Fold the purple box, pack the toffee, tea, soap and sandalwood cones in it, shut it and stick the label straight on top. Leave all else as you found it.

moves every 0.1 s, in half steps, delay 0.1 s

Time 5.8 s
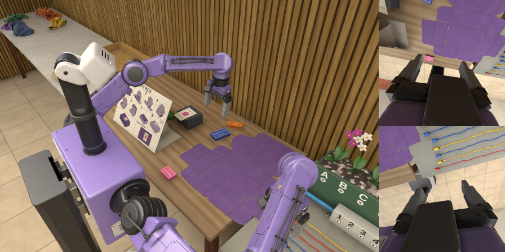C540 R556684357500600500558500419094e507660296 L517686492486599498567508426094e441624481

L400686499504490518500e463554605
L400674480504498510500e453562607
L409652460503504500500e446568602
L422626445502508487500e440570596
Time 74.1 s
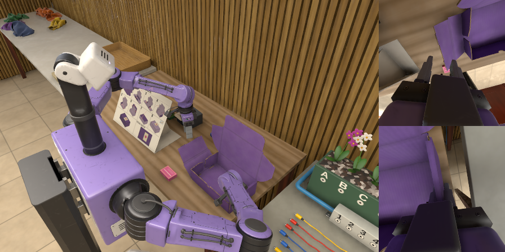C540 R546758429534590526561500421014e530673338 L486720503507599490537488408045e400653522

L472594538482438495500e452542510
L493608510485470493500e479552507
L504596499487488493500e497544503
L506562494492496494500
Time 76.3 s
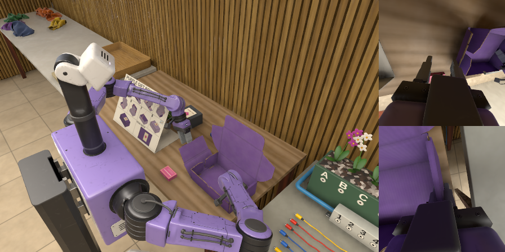C540 R546758428534590526561500421014e530674337 L488738500523593470557462427048e395663524

L554490435465500472500
L558490430467500474515
L562498426471500478500
L562508426478500483515
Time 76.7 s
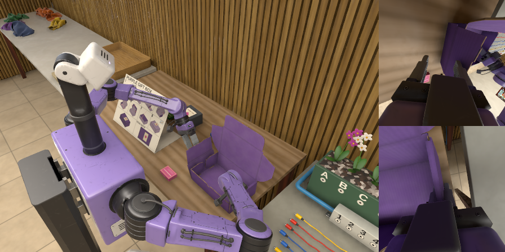C540 R546758428534590526561500421014e530673338 L496735489536581454550442436067e396668523

L557516429482500484500e541538488
L551520435485500487500e537540487
L544522444487498490500
L538522453493500496495
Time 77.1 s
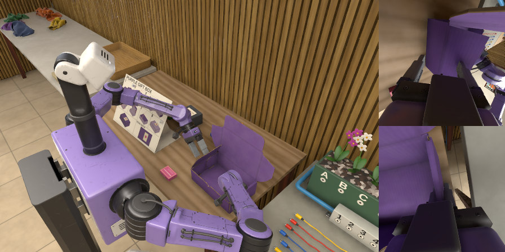C540 R546758428534590527561500421014e530673337 L506737477543571445544430444081e404675521

L529522464507500504500
L522524474521500516500
L514526483532500525500
L510528490538500530500
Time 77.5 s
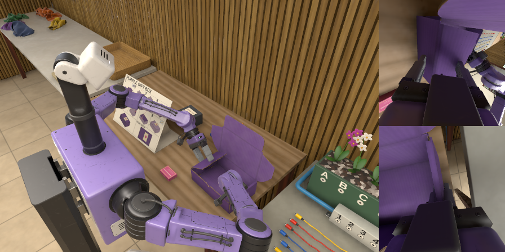C540 R546758428534590526561500421014e530673338 L510741471541574447546433442076e412673519

L506530497542500532500e574450473
L503530500542500532493
L501530504543500533500
L498528507543500533487
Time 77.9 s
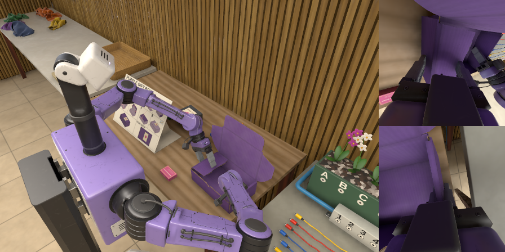C540 R546758428534590526561500421014e530674337 L511745470529588462554452431077e421667516

L497530508542500532500
L497532508539500529491
L494530511533500526500e558486453
L494528511531500520491e545492460
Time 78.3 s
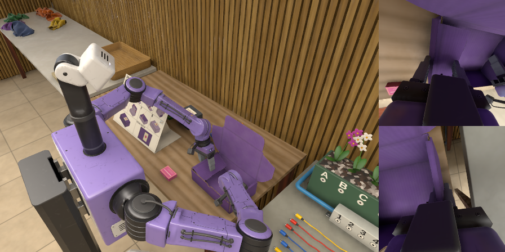C540 R546758428534590526561500421014e530674337 L511749471513598483560479423055e432660508

L495526515535498505492e530486471
L495526518540498487490
L497526523542498471488
L497522525540498461492
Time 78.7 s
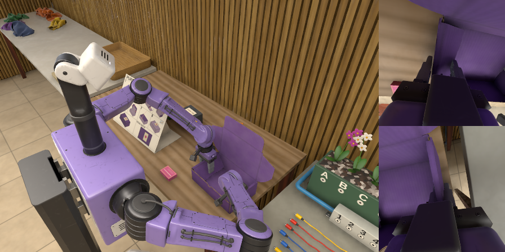C540 R547758428534590526561500421014e530673338 L510753473510599505562498421036e439656502

L498520521536500460500e504470490
L500514517530500462500e506484492
L500512514522500474500
L498510513
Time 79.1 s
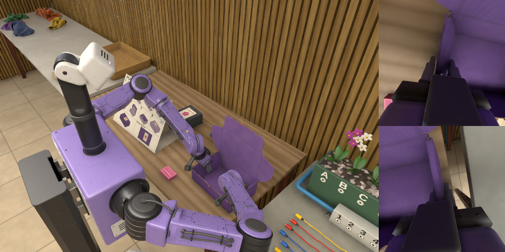C540 R546758428534590526561500421014e530673338 L510755475529593522562500421034e439653501

L497510511
L497510511504500501472
hold
hold
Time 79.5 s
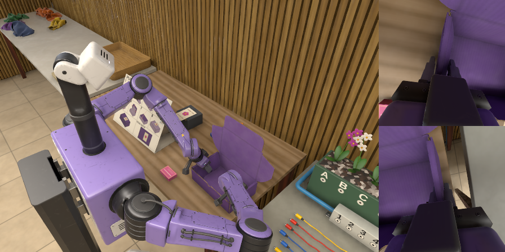C540 R546758429534590526561500421014e530673338 L510756475536590526562498421033e440652501

hold
hold
hold
hold
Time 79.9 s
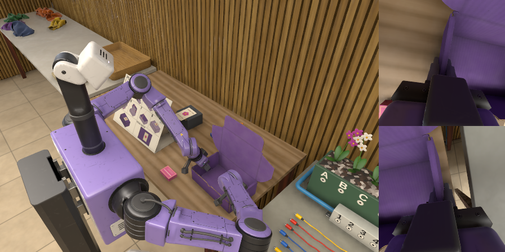C540 R546758429534590526561500421014e530673338 L509755476536589526561498421017e439652502

L501510504503500506509
hold
hold
hold
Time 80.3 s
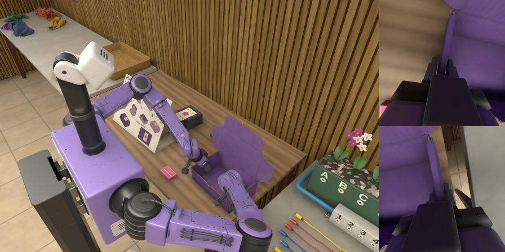C540 R546758429534590526561500421014e530673338 L509757477535590526561500421026e440653501

hold
hold
hold
L501500501500500500480
hold
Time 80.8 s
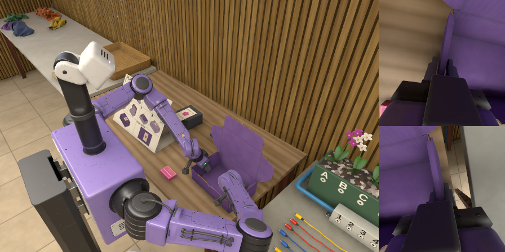C540 R546758429534590526561500421014e530673338 L509757477534590527561500421026e440653501

hold
hold
hold
hold
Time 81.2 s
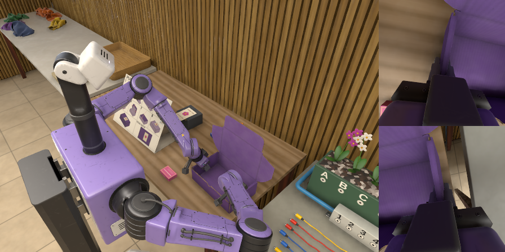C540 R546758428534590526561500421014e530673338 L509757477534590527561500421013e439653501

L500506500500498500497
L500512500
R501510501 L500516500
R501512501 L500522500500500500508
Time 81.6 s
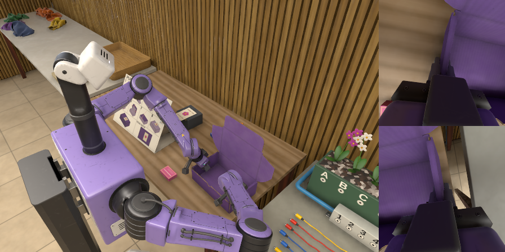C540 R546758428534590526561500421014e530673338 L509757477534590527562500421014e440653501

R501516501 L500524500
R501518501500500500510 L500524500500500500510
hold
hold
